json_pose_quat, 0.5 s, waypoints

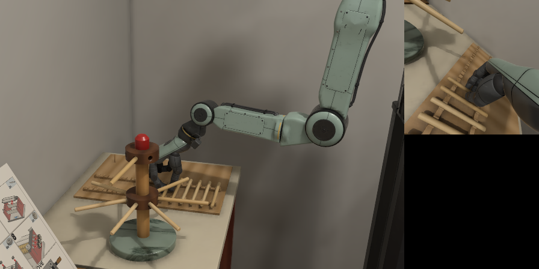R 556 -60 30, -7 0 -100, 100 1 -7, 5, tips 20 44 148, 31 68 150, 8 68 150, -13 48 77. Camera 246 1213 712, 15 -92 -36, -98 -17 3
{"arm": {"position": [0.556, -0.060, 0.030], "rotation": [0.027, -0.704, -0.709, 0.024], "gripper": 0.005, "thumb": [0.020, 0.044, 0.148], "index": [0.031, 0.068, 0.150], "middle": [0.008, 0.068, 0.150], "ring": [-0.013, 0.048, 0.077]}}

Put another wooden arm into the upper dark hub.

{"arm": {"position": [0.556, -0.060, 0.040], "gripper": 0.000, "thumb": [0.022, 0.062, 0.142], "index": [0.029, 0.060, 0.147], "middle": [0.008, 0.060, 0.146], "ring": [-0.013, 0.049, 0.072]}}
